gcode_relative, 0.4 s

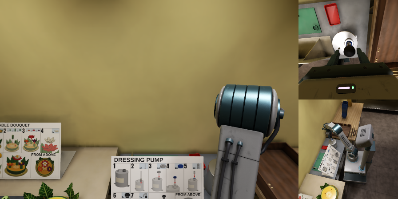R 455 -299 267, -1 0 -100, -11 -99 0, 56. Base. Camera 15 140 813, 87 -9 -48, -11 -99 0

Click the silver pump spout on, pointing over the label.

G91 G1 X30.2 Y67.6 Z37.1
